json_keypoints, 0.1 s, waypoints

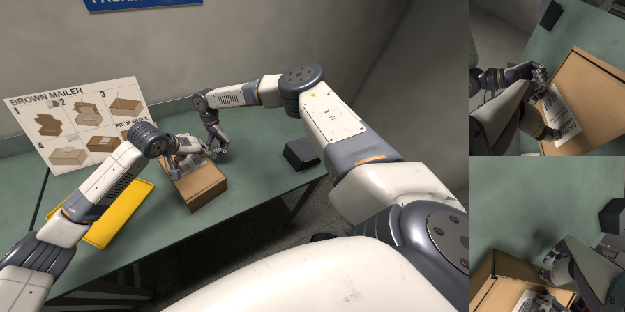R 565 -150 50, -41 55 -73, -7 -81 -57, 4, tips 16 32 125, 16 60 125, 7 43 74, -10 40 67, -22 39 60. L 551 -61 98, 35 12 -93, -16 98 7, 84, tips 15 1 124, 22 -101 124, 4 -94 125, -12 -95 122, -28 -96 106. Base. Head -26 49. Camera 119 -35 580, 59 -28 -76, -44 -90 0
{"right": {"points": [613.8, -215.8, 137.6, 566.1, -139.6, 57.1, 564.3, -159.6, 43.0], "thumb": [16.0, 32.4, 124.9], "index": [15.6, 60.3, 125.2], "middle": [6.5, 43.3, 74.5], "ring": [-9.9, 40.3, 66.6], "little": [-21.5, 39.0, 60.0]}, "left": {"points": [508.6, -75.3, 209.4, 542.4, -9.9, 101.4, 559.2, -112.1, 94.6], "thumb": [14.9, 1.0, 124.2], "index": [21.7, -101.3, 124.3], "middle": [3.9, -94.3, 125.3], "ring": [-12.2, -95.3, 122.0], "little": [-27.8, -95.6, 106.1]}, "base": [0.0, 0.0, 0.000], "head": [-0.452, 0.861]}

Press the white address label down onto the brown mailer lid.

{"right": {"points": [614.0, -214.0, 136.8, 566.4, -136.5, 57.3, 564.3, -159.3, 41.3], "thumb": [15.3, 28.5, 125.8], "index": [15.5, 60.9, 125.6], "middle": [6.5, 43.3, 74.8], "ring": [-10.0, 41.1, 66.1], "little": [-21.5, 38.9, 59.4]}, "left": {"points": [509.2, -73.1, 207.2, 542.9, -10.0, 98.6, 559.2, -108.6, 92.5], "thumb": [14.9, 0.8, 124.0], "index": [21.7, -93.3, 125.3], "middle": [3.9, -93.4, 125.3], "ring": [-12.3, -95.1, 122.0], "little": [-27.7, -96.6, 106.4]}, "base": [0.3, 0.4, 0.000]}
